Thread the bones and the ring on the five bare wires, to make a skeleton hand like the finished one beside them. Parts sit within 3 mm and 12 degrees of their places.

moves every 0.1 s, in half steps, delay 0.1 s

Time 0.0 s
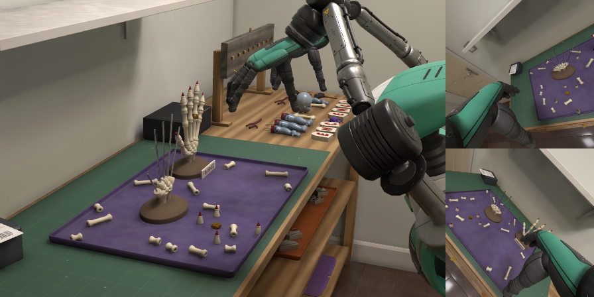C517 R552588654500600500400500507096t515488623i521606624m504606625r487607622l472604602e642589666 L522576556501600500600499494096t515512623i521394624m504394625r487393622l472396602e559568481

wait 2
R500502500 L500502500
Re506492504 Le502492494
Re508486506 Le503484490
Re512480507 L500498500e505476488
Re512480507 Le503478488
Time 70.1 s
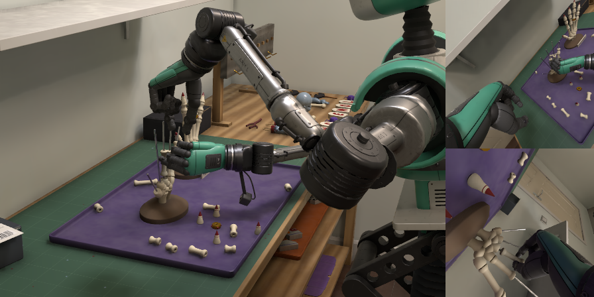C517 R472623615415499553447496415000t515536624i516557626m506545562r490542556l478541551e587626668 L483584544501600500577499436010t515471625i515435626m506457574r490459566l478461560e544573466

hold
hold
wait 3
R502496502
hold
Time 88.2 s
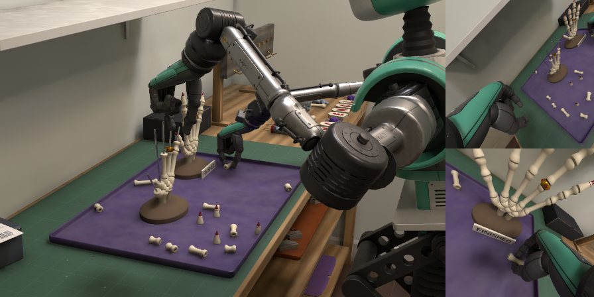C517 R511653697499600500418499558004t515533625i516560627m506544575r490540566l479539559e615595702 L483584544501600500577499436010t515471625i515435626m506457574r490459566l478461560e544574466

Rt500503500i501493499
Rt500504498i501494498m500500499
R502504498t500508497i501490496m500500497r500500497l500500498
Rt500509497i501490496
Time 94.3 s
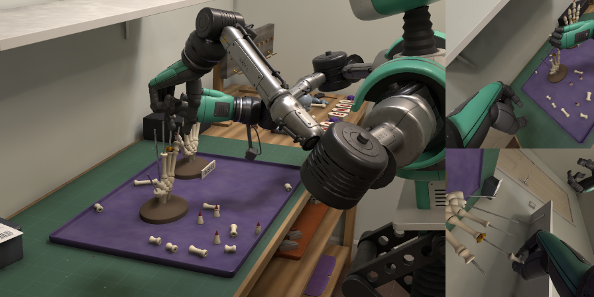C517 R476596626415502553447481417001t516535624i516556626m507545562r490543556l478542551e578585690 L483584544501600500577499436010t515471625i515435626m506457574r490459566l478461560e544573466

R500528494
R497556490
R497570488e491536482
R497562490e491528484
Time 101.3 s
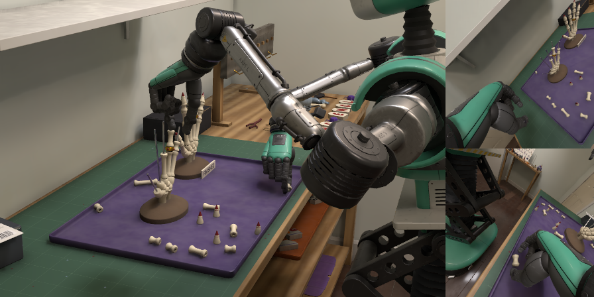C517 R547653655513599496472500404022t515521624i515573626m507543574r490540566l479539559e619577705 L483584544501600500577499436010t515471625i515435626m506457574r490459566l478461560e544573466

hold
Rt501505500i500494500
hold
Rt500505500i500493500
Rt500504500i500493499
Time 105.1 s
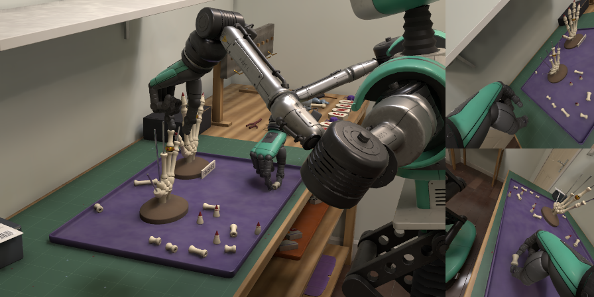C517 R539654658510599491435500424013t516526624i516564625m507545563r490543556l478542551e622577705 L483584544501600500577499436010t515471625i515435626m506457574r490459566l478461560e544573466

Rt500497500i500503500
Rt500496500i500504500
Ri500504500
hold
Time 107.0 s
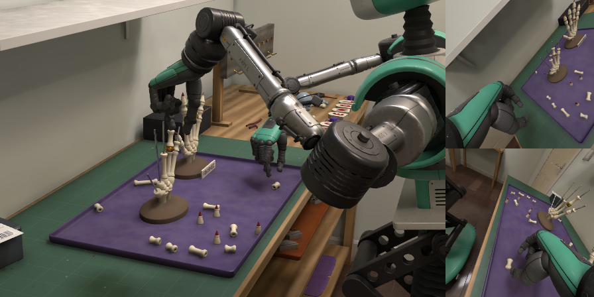C517 R539644658511599491435500424019t515523624i515571625m506543574r490541565l478539559e625575705 L483584544501600500577499436010t515471625i515435626m506457574r490459566l478461560e544573466

Rr500499501
Rr500499501
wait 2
R500496500500496500500t500504500i500496500
R500492500498492502500m500501499
R500490500496484504500t500500501i500499500m500501500
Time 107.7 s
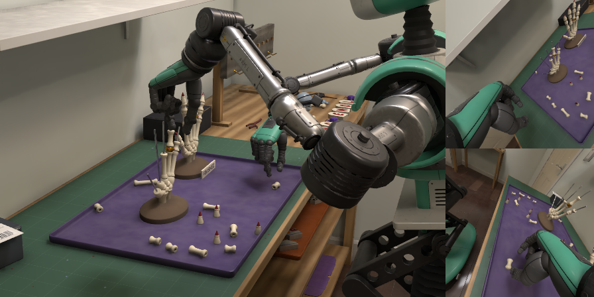C517 R539643658510599491437499422015t515526624i515568625m506543574r490540566l478539559e625575705 L483584544501600500577499436010t515471625i515435626m506457574r490459566l478461560e544573466

R502492502496476504500t500501500i500498500
R502494504496468504500t501507498i501491498m500500499r500500499l501500499
R504496504498462506500t500503500i500498500m500500501r500500501l501500500
R504498506500460506500t500508499i500494499m500500499r500500499l500500499
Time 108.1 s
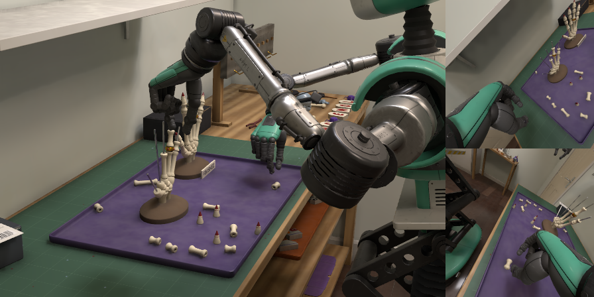C517 R540642659508599491455496411008t516530623i516563624m506544573r490540565l479539559e622576705 L483584544501600500577499436010t515471625i515435626m506457574r490459566l478461560e544573466

R506500508504460506500t499497501i499504501m500500501r500500501l500500501
R506498508506460506500
R506496506506458504500e470494500
R504496500504458502500
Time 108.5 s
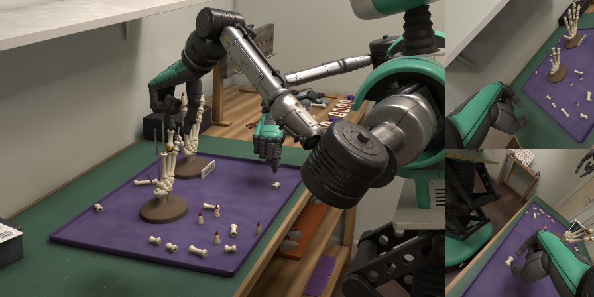C517 R541642660506600496483497401012t515528624i515566625m506544574r490540566l479539560e617576705 L483584544501600500577499436010t515471625i515435626m506457574r490459566l478461560e544573466

R502496494502460502500
R499496490500460500500
R499496490500460500500
R499498490498458500500
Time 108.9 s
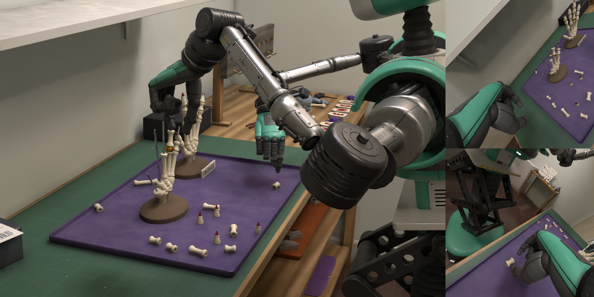C517 R541641659506600499512498401013t515527624i515566625m506544574r490540566l479539560e609576704 L483584544501600500577499436010t515471625i515435626m506457574r490459566l478461560e544573466

R500502492498458500500
R500504494498460502500
R500506496500460504500e466498492
R502508498500460504500
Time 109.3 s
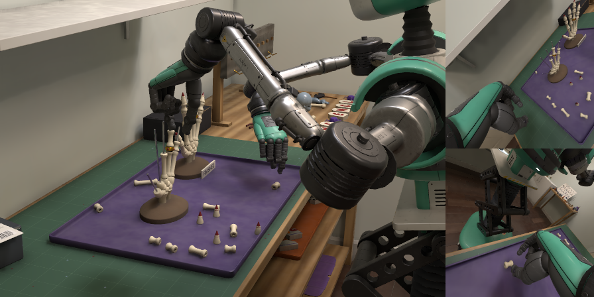C517 R541642658505600499540497408013t515527624i515566625m506544574r490540566l479539560e602577703 L483584544501600500577499436010t515471625i515435626m506457574r490459566l478461560e544573466

R502508498500458502500
R502510498498458502500
R502510500498460504500
R502510500500460504500
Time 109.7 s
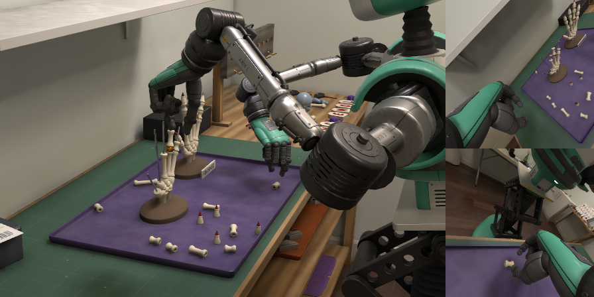C517 R541644657503600500563498422013t515527624i515566625m506544574r490540566l479539560e597577701 L483584544501600500577499436010t515471625i515435626m506457574r490459566l478461560e544574466

R500510500500460504500e473498489
R500510500500464502500e475496489
R500508500500470502500
R502508500500478502500
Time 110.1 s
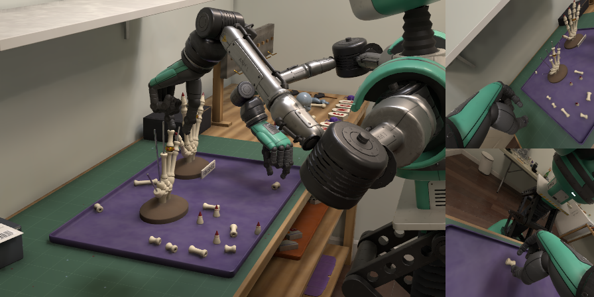C517 R541646658501600500581499441013t515527624i515566625m506544574r490540566l479539560e592577699 L483584544501600500577499436010t515471625i515435626m506457574r490459566l478461560e544573466

R502506500500486502500
R502502500500492500500
R500500500
R500500500
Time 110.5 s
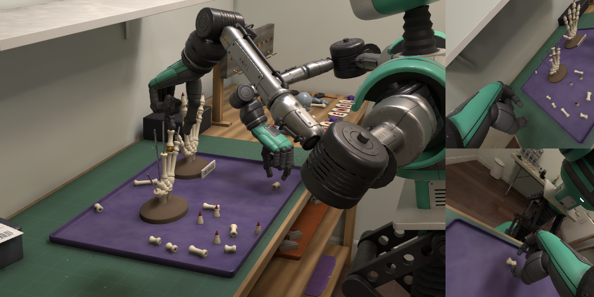C517 R541647658500600500586500449013t515527624i515566625m506544574r490540566l479539560e590578698 L483584544501600500577499436010t515471625i515435626m506457574r490459566l478461560e544573466

hold
R500502500
R500514500
R502526500500500502500
R502530500
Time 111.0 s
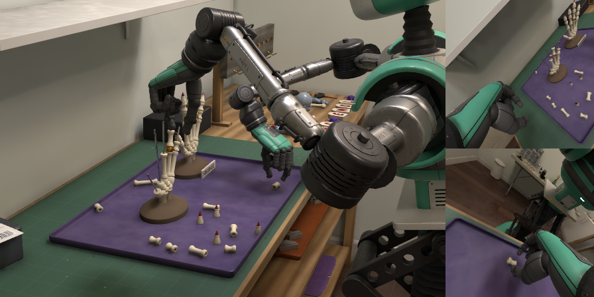C517 R541649658501600500586500449013t515527624i515566625m506544574r490540566l479539560e590579698 L483584544501600500577499436010t515471625i515435626m506457574r490459566l478461560e544573466

R500524500
R500516500
R500510500
R500506500
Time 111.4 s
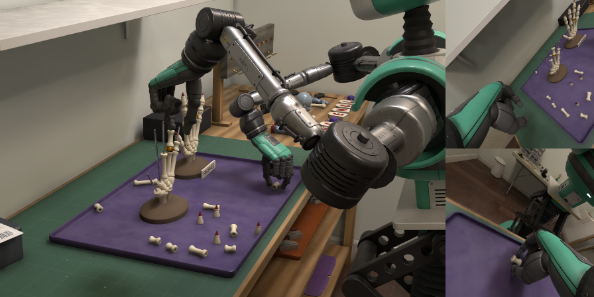C517 R541653658500600500586500449013t515527624i515566625m506544574r490540566l479539560e589580698 L483584544501600500577499436010t515471625i515435626m506457574r490459566l478461560e544573466

hold
R500504500i500501500
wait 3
Rt500502500i499499500
R500502500t500504500i500497500
hold
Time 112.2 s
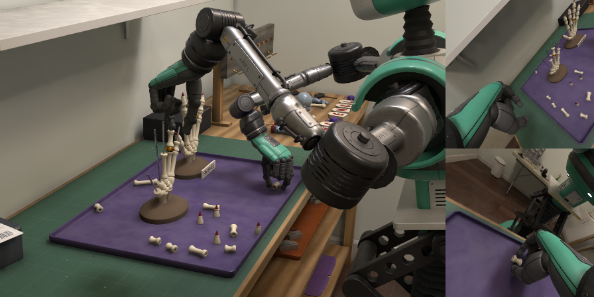C517 R541653658500600500586500449012t515527624i515566625m506544574r490540566l479539560e589580698 L483584544501600500577499436010t515471625i515435626m506457574r490459566l478461560e544573466

Rt500505500i500496500
Rt500504500i500496500
R500500500t500504500i500495500
Rt500504500i501495500
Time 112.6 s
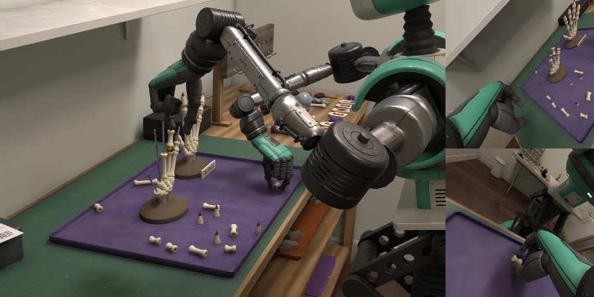C517 R541653657500600500586500449006t515533624i515564626m506544574r490540566l479539560e589580698 L483584544501600500577499436010t515471625i515435626m506457574r490459566l478461560e544573466

Rt500504500i501494500
Rt500504500i501494500
Rt500501499i500497499
Rt501505498i501493497m500500498r500500498l500500499
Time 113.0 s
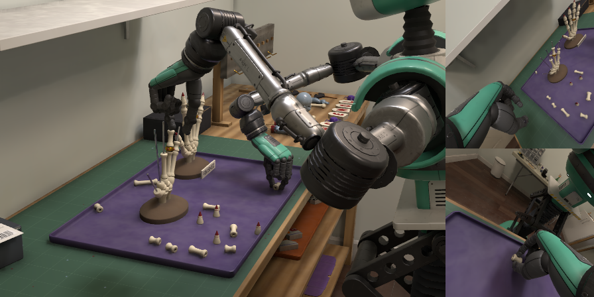C517 R541653657500600500586500449001t515535625i516560626m506544574r490540566l479539560e589580698 L483584544501600500577499436010t515471625i515435626m506457574r490459566l478461560e544573466

Rt501508497i501491496m500500497r500500497l500500497
Ri501492497l501500497
Rt501509497i501493498m500500497r500500497
Rm500500497r500500497l501501498
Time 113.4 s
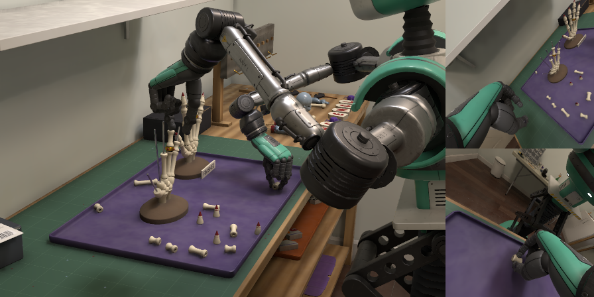C517 R541653657500600500586500449001t515535624i516558625m506544572r490540564l479539557e589580698 L483584544501600500577499436010t515471625i515435626m506457574r490459566l478461560e544573466

Rm500500497l500500498
Rm500500497r500500497l500500498
Rm500500497r500500497l500500498
R500490500
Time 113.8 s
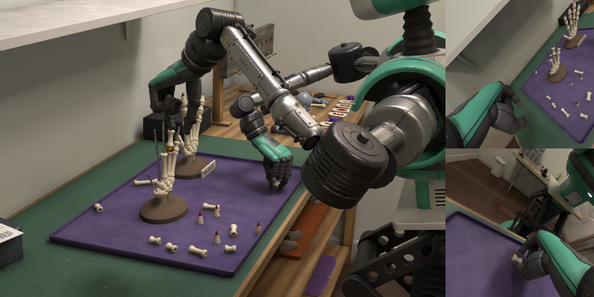C517 R541653657500600500586500449000t515536624i516558625m506544568r490540560l479540555e589580698 L483584544501600500577499436010t515471625i515435626m506457574r490459566l478461560e544573466

R500478500m500500497r500501497l500501498
R494462496496506506500
R490452493493512512500
R481452489489518519500t501508498m500501498r499501499l500501499
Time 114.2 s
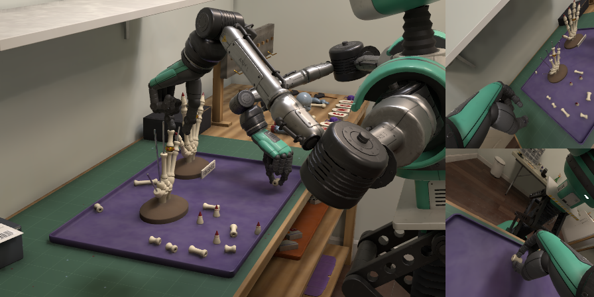C517 R540648657497600499585502447001t515536624i516558625m507544565r490541557l479541552e592578699 L483584544501600500577499436010t515471625i515435626m506457574r490459566l478461560e544573466

R477460487485522523500
R471464487483524525500
R469466486483526527500m500500499r500502499l500500499
R467470488485526527500
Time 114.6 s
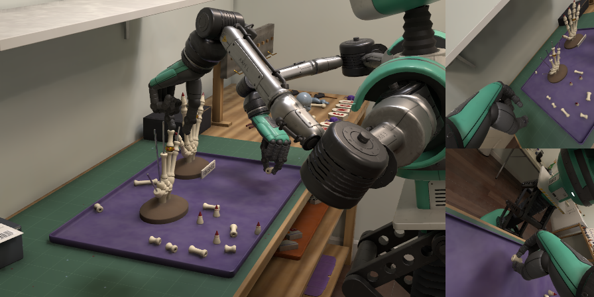C517 R535640654480598491575509434001t515536624i516558625m507545563r490542557l478542552e599577702 L483584544501600500577499436010t515471625i515435626m506457574r490459566l478461560e544573466

R467472486483526529500
R465472486483526529500
R467472486483526529500
R469474486483526527500e538496508
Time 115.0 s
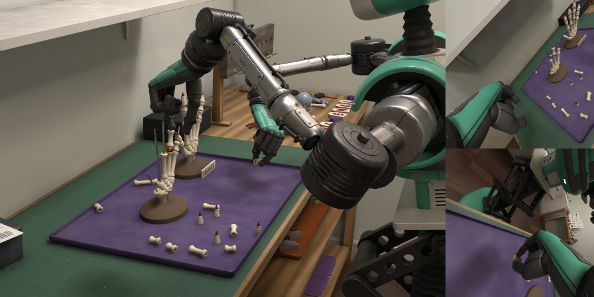C517 R527634651459590486559514420001t515536624i516558625m507545563r490543556l478542551e607577704 L483584544501600500577499436010t515471625i515435626m506457574r490459566l478461560e544573466

R471474485483526529500e536494506
R471474485483524529500
R471474487481524529500
R471474489481526529500
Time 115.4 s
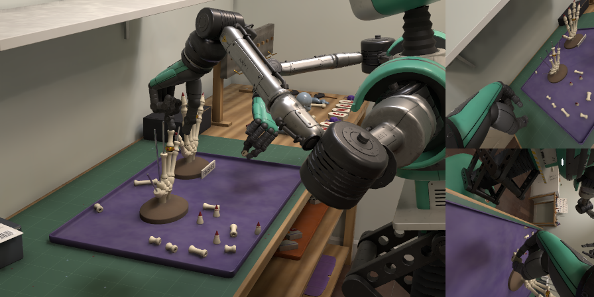C517 R520628648440578485541514410001t515536624i516558625m507545563r490543556l478542551e614577705 L483584544501600500577499436010t515471625i515435626m506457574r490459566l478461560e544573466

R471474489481526529500
R471474489483526527500
R472474491483526527500
R472474493483526527500
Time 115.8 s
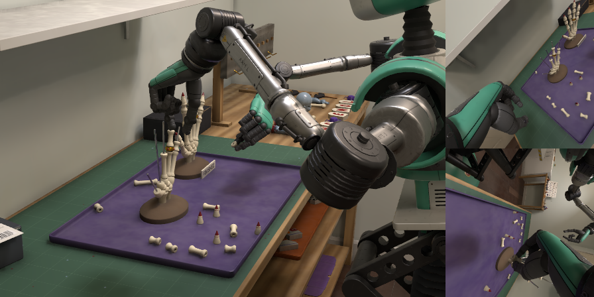C517 R513622646423563489521508402001t515536624i516558625m507545563r490543556l478542551e619577705 L483584544501600500577499436010t515471625i515435626m506457574r490459566l478461560e544573466

R472474491481526527500
R470472492481526529500
R468474492483526529500
R465476490485524529500
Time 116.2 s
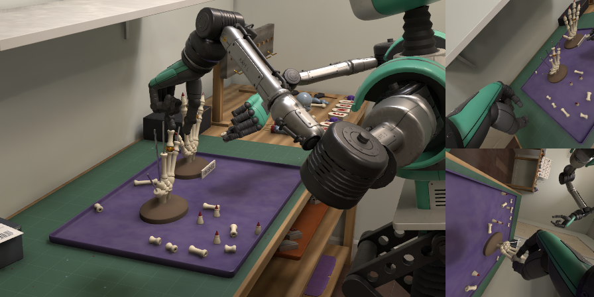C517 R506616644411546497502497400001t515536624i516558625m507545563r490543556l478542551e621579705 L483584544501600500577499436010t515471625i515435626m506457574r490459566l478461560e544573466

R463476484483524529500
R461474482484524531500
R459474482484524531500
R457478486485526529500e446498495
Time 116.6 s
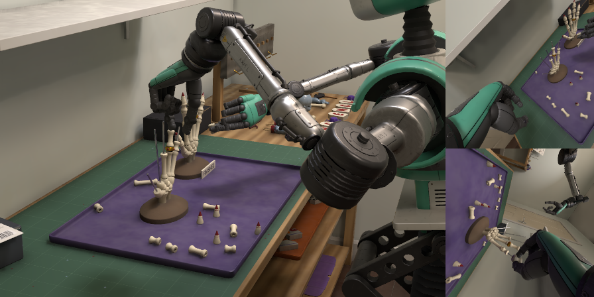C517 R498610642404528509487485402001t515536624i516558625m507545563r490543556l478542551e614578705 L483584544501600500577499436010t515471625i515435626m506457574r490459566l478461560e544573466

R457480486485526529500e441510491
R457480486486524531500e439520487
R457482486483524529500
R457486488485522525500
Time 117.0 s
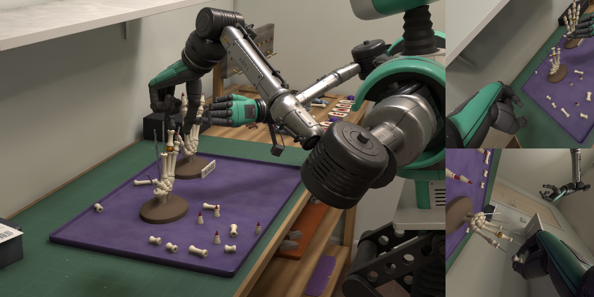C517 R490606640403512522476472407001t515536624i516558625m507545563r490543556l478542551e605580703 L483584544501600500577499436010t515471625i515435626m506457574r490459566l478461560e544573466

R460492492489518521500
R468500496493512514500
R478506497496506508500
R490506499498502504500
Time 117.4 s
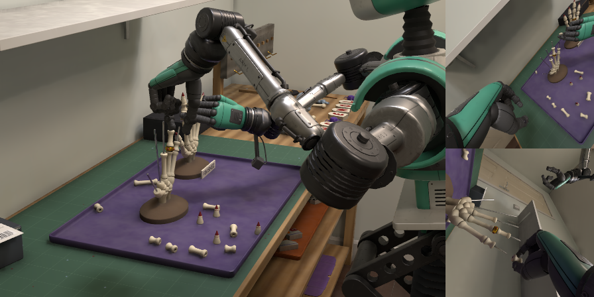C517 R482604638406500533469460413001t515536624i516558625m507545563r490543556l478542551e594586699 L483584544501600500577499436010t515471625i515435626m506457574r490459566l478461560e544573466

hold
R500500500
hold
hold
R500504498
